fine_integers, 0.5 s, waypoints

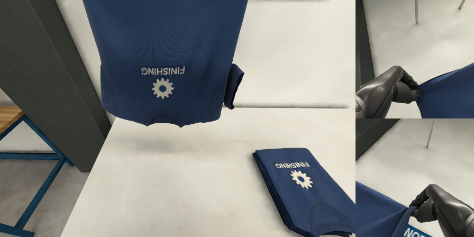R 585 -182 868, 82 37 -43, 45 4 89, 0, tips 16 38 125, 21 50 126, 5 49 125, -12 47 122, -28 49 109. L 588 246 868, 81 -38 -44, -46 5 -89, 0, tips 15 -38 125, 20 -51 126, 4 -49 126, -13 -47 121, -28 -48 110. Base. Head 0 43. Camera 81 0 686, 73 0 -69, 0 -100 0
58461,-18184,86769,13918,18342,12725,0,1563,3803,12497,2120,5031,12562,483,4922,12531,-1229,4654,12193,-2803,4895,10944,58845,24560,86846,-13823,18510,-12753,0,1546,-3805,12527,2018,-5088,12577,428,-4859,12564,-1259,-4702,12113,-2792,-4849,10955,0,0,0,-11,7529

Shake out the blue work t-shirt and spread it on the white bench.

57050,-18204,87309,13857,18292,12766,0,1892,7041,10952,1911,3113,11681,498,4070,12066,-1229,4731,12192,-2757,4935,10943,57473,24607,87362,-13753,18460,-12793,0,1884,-7111,10915,1931,-3127,11694,506,-4010,12066,-1260,-4701,12115,-2789,-4847,10955,-11,-56,2,-11,7538
